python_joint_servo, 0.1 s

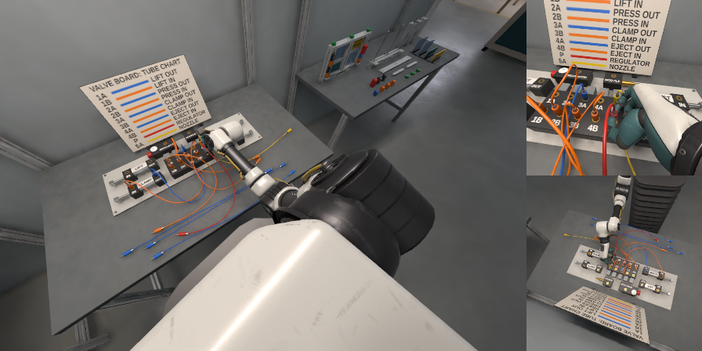R joints 18 7 84 21 -56 27, 585 -215 60, 19 51 -84, 94 -34 1, 3, tips 20 34 107, 18 57 109, 7 46 63, -10 43 56, -22 42 51. Torso joints 429. Base. Head -45 60. Camera 39 -50 695, 35 -35 -87, -71 -71 0
arm.servo_j([0.313, 0.121, 1.466, 0.372, -0.970, 0.480])
arm.gripper.move(0.003)
arm.move_thumb(0.020, 0.034, 0.107)
arm.move_index(0.018, 0.057, 0.109)
arm.move_middle(0.007, 0.046, 0.063)
arm.move_ring(-0.010, 0.043, 0.056)
arm.move_little(-0.022, 0.042, 0.051)
torso.move(0.429)
base.move(0.000, 0.000, 0.000)
head.move(-0.784, 1.047)

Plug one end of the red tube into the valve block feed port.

arm.servo_j([0.313, 0.118, 1.448, 0.372, -0.961, 0.472])
arm.gripper.move(0.000)
arm.move_thumb(0.021, 0.056, 0.093)
arm.move_index(0.023, 0.037, 0.094)
arm.move_little(-0.021, 0.041, 0.051)
